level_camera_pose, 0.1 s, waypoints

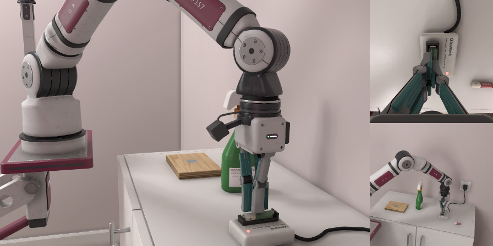R 119 246 584, 0 100 -1, 28 -1 -96, 0. Camera 303, 0 19 98, 100 0 0
R530561396500600499528499404000

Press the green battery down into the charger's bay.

R530556396499600499528499404026
